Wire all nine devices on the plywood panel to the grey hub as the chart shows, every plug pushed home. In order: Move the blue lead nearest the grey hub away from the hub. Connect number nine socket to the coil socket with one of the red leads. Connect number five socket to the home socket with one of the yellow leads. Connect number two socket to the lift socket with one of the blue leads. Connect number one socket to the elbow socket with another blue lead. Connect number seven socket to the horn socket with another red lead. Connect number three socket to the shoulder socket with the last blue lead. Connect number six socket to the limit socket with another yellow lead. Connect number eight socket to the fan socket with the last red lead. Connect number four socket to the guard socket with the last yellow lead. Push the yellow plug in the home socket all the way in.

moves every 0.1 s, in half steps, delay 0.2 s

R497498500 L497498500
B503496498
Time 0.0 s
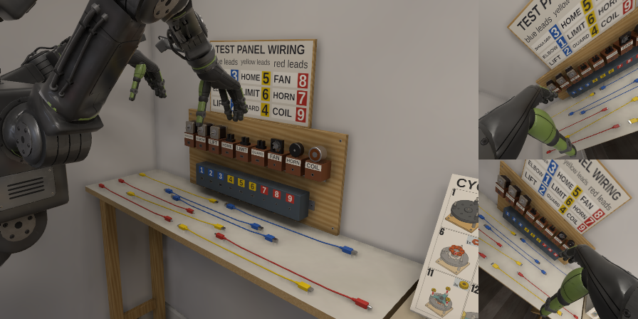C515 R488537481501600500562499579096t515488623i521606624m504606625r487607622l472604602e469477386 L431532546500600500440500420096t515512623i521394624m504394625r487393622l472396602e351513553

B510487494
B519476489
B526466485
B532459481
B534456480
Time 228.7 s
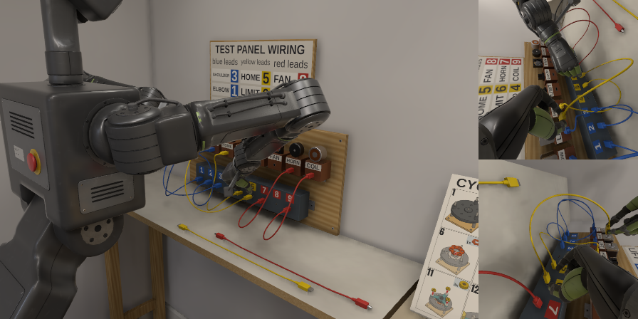C515 R506603536543572555422499562015t515526624i515569625m507543574r490540566l478539559e531524439 L469572555526571565407501536005t515468624i516441626m506455564r490457556l478458552e365523559

R503534521508526491500e487550534
R503530518509524489500
R502516510505514494500
hold
R500496497501502498500
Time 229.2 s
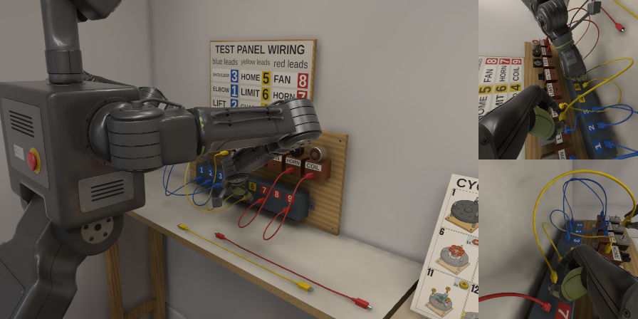C515 R507610541557566549435500576015t515526624i515569625m507543574r490540566l478539559e529534445 L469572556526571565407501536005t515468624i516441626m506455564r490457556l478458552e365523559

R500496497
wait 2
Rt500505500i500495500
hold
Ri500495500
Rt500504500i501495500
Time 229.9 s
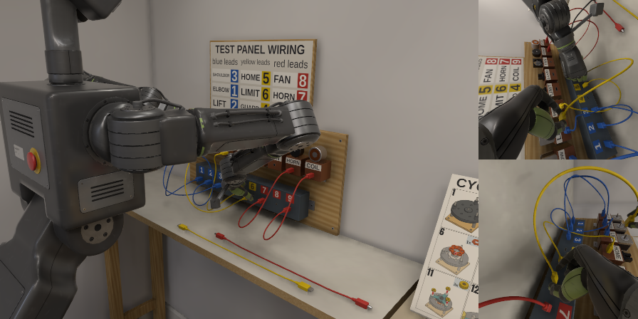C515 R508610541558565548436500577014t515527624i515568625m507543574r490540566l478539559e529535445 L469572555526571565407501536005t515468624i516441626m506455564r490457556l478458552e365523559

Ri501495500
Rt499504500i500495500
Rt499500500i500499500
Rt500507498i501493498r500500499
Rt501513495i502487495m500500497r500500497l501500497
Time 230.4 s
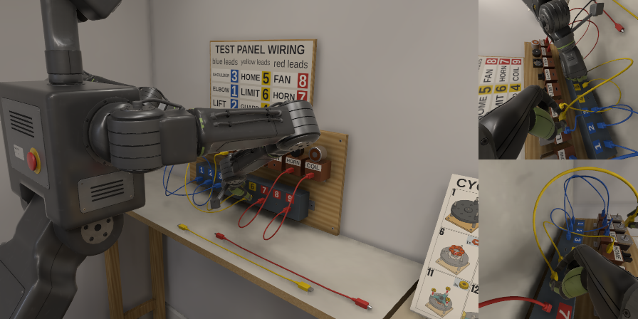C515 R507610541558565548436500577005t515532625i516561626m507543574r490540566l478539559e529535445 L469572555526571565407501536005t515468624i516441626m506455564r490457556l478458552e365523559

Rt502517494i503483494
Rm500500497r500500497
Rt502517495i503484494m500500497r500500497l501500498
Rm500500497l501500498
Rm500500497r500500497l500500498
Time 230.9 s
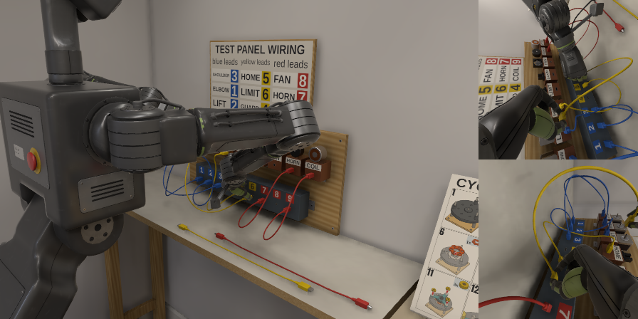C515 R508610541558565548436500577002t516534624i516559625m507543571r490540563l479539557e529535445 L469572555526571565407501536005t515468624i516441626m506455564r490457556l478458552e365523559

hold
Rm500500497r500501497l500500498
hold
R500498497499498502500t502521492i503479491m500500497r500501498l500501498
R504496495495486506500t504533484i505468483m500501498r500501499
R506494492491476511500t505539479i506462477r500501499l500501499
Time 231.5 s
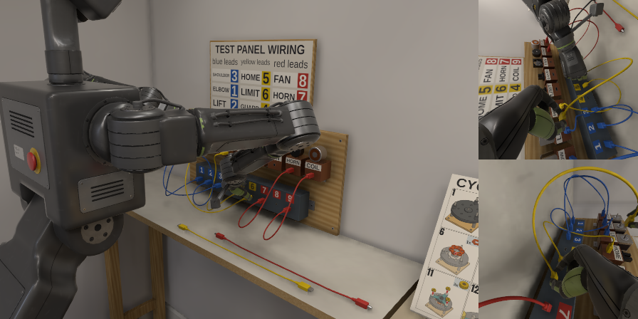C515 R508610541558565548436500577002t516534624i517559625m507544565r490541559l479540553e529535445 L469572555526571565407501536005t515468624i516441626m506455564r490457556l478458552e365523559

R508494494491482508500t504540478i505461476r500501499l500501499
R510496501494492500500l500501499
R513498506r499501499
R516498509500500497500m500501499
R519498508498500496500
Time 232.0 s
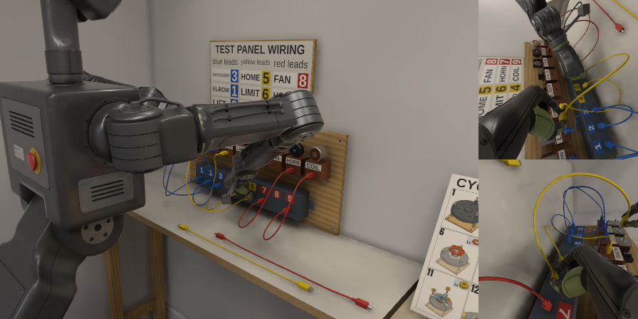C515 R508610540548571551426501568001t516535624i516559625m507545563r490542557l478541551e529530444 L469572555526571565407501536005t515468624i516441626m506455564r490457556l478458552e365523559

R523498509498500496500
R525498508t503537480
R526498506501502496500
R523500509
R521500512t501534481i509458475
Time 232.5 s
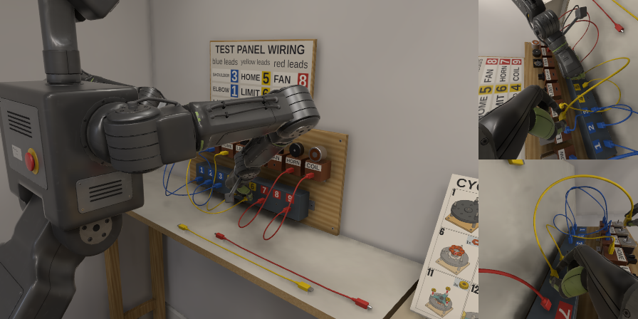C515 R509610541547572551425503566001t519537623i516561626m507546563r490543556l478542551e528528446 L469572555526571565407501536005t515468624i516441626m506455564r490457556l478458552e365523559

R518498510
R519494511t500534481i509457474
R519496508
R516500506
R510500503503504500500t502536480i509458476
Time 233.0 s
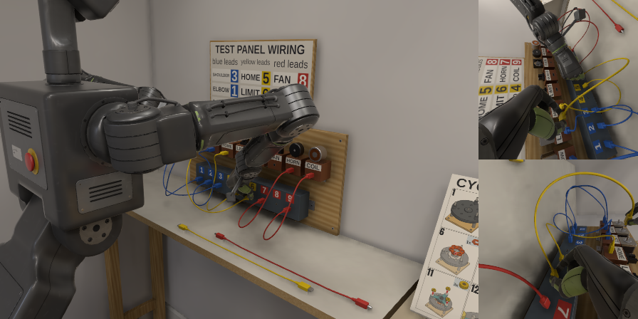C515 R510610542548572551424504565001t519538623i516561626m507546563r490543556l478542551e528528446 L469572555526571565407501536005t515468624i516441626m506455564r490457556l478458552e365523559

R503498500504504501500
R502498501
R502498501
hold
R504498501501502498500
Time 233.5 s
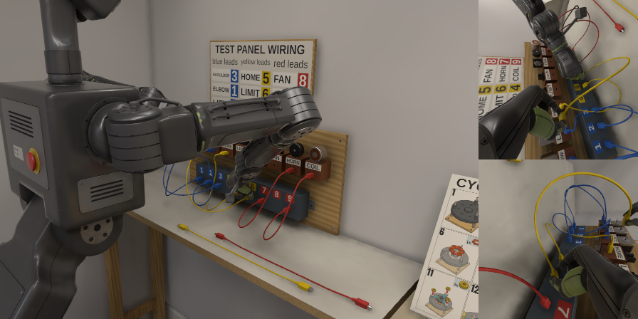C515 R510610542548571551425503566001t518538623i515561626m507546563r490543556l478542551e529529445 L470572555526571565407501536005t515468624i516441626m506455564r490457556l478458552e365523559

Rt502528486i507467484
Rt500510496i502488496
Rt500499500i500501500
Rt500497500i500503500
R503498500t500496500i500505500
Rt498490500i500508499m500498504r500499502l500499504
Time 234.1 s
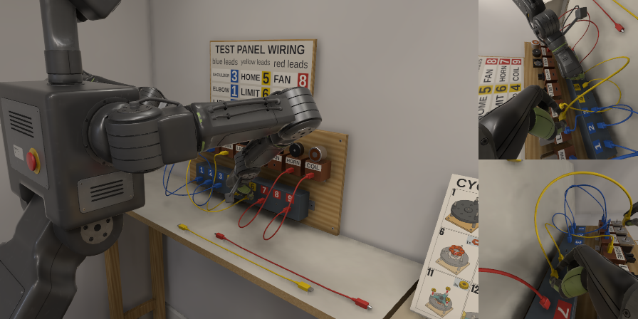C515 R510610542548571551425503567003t518536623i515562626m507546562r490543556l478542551e529529445 L469572555526571565407501536005t515468624i516441626m506455564r490457556l478458552e365523559

Rt497491501i499505500m500497505r500498507l500499503
Ri500501500m499499508l501498506
R498494496t498498501m499500506r500499503l501500503
R491486489m500501505r500500502l500500503
R484476481m500500502r500500502l500500502
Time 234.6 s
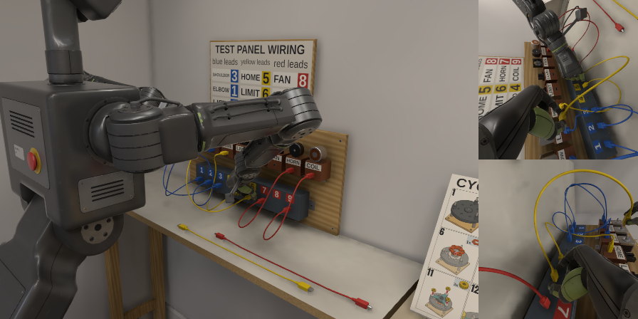C515 R510610542549571551426503567015t516526624i515570626m507543568r490541562l478540555e529529445 L469572555526571565407501536005t515468624i516441626m506455564r490457556l478458552e365523559

R482472477m500500502
R482472477m500500502r500500502
R489482485l501500501
hold
Rl501499501
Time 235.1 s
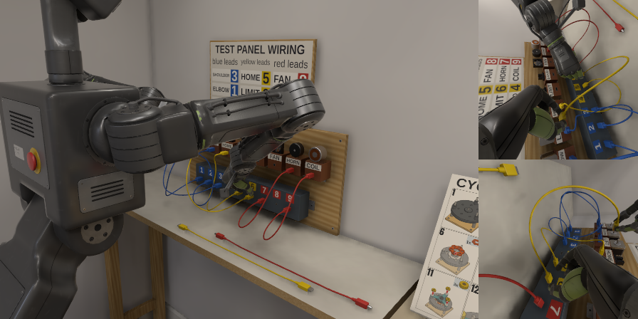C515 R506604538549571551426503567016t515525625i515569626m506543573r490540565l478540559e529524443 L469572555526571565407501536005t515468624i516441626m506455564r490457556l478458552e365523559

hold
hold
hold
R502478467500516500500 L509496489500508500500
R505460439500530500500e510468467 L520494483500514500500
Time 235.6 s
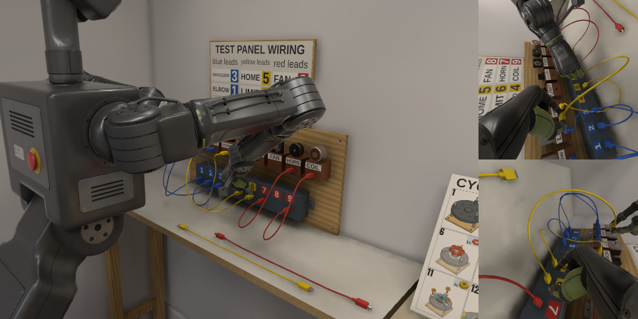C515 R506604537549571551426503567016t515525625i515569625m506543574r490540566l479539560e529524442 L469572555526571565407501536005t515468624i516441626m506455564r490457556l478458552e365523559

R510456430502534501500e508464462 L524494478500516500500
R513458432502536501500e505472470 L524496478498518499500
R513458438500536500500 L524498484498518499500
R512458442501536498500 L527500486498518499500
R514460444500536500500 L532504487498518499500
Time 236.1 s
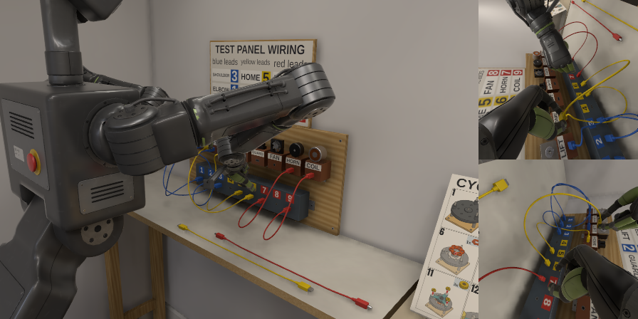C515 R508594522560571536447501585016t515525625i515569625m506543574r490540566l479539560e532517434 L475572551535572560413502548005t515468624i516441626m506455564r490457556l478458552e368522559

R515460445500536500500 L537506487498518499500
R517460446498536499500e493470486 L543510486498518499500
R515462448498534499500e492468488 L546516489498516499500
R514466452501532498500e493474489 L546518492498514499500
R515470458501530498500 L544518495498512499500
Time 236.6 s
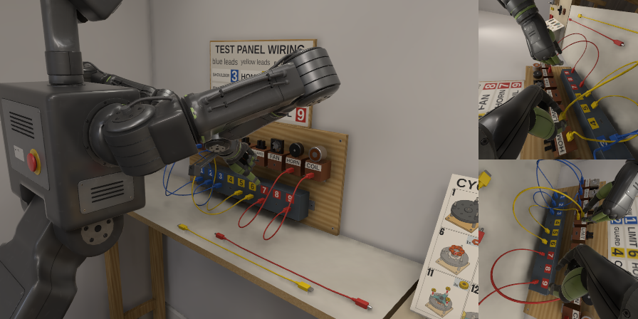C515 R513583506569571515478501598016t515525625i515569625m506543574r490540566l479539560e532510428 L486574548545572553422503562005t515468624i516441626m506455564r490457556l478458552e375521560

R512480471500520500500 L528514498
R504488485500510500500 L514506496500504500500e517494499
R501494493498506499500 L505500497e513492498
Le503498500
R498498499500500500500
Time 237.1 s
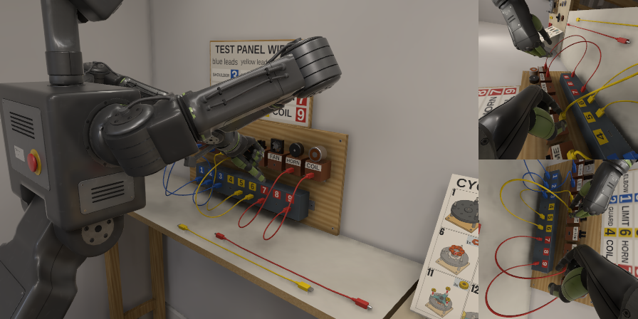C515 R516578498570571502497500600016t515525625i515569625m506543574r490540566l479539560e531506425 L495578547549572548427504568005t515468624i516441626m506455564r490457556l478458552e385521559

hold
R498498499
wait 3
L496498499
R497498500
L498498499
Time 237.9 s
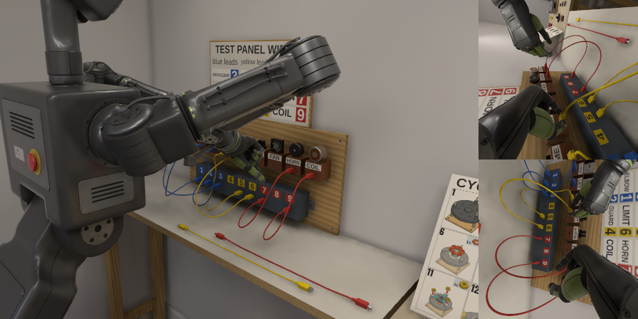C515 R516578497570571502497500600016t515525625i515569625m506543574r490540566l479539560e531505425 L495578547549572548427504568005t515468624i516441626m506455564r490457556l478458552e385520559

hold
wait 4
L504500501501500498500
L510502503
L513502503501498498500
L512502502
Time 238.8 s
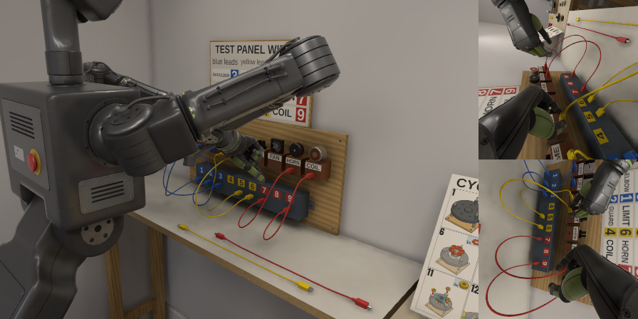C515 R516578498570571502497500600016t515525625i515569625m506543574r490540566l479539560e531505426 L495578548550572549427504568005t515468624i516441626m506455564r490457556l478458552e385521559

L509500502
L507500504
L505498504
L503498505t500492498
Lt500490497i501509497m500500499
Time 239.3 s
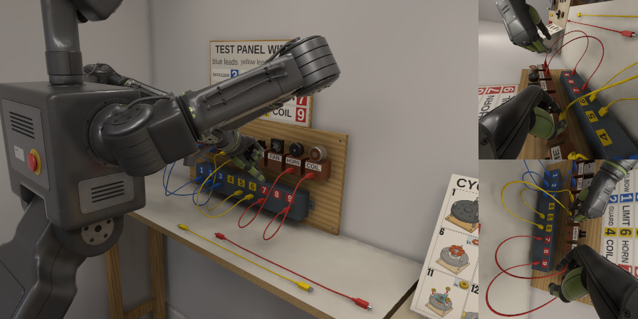C515 R516578498570571502497500600016t515525625i515569625m506543574r490540566l479539560e531505426 L498579549549572549427504568005t516468624i516441626m506455564r490457556l478458552e388522559

Lt500488496i501511496
Lt500487496i502512496l501500499
Lt500486495i502514495
Lt500484495i503516494
hold
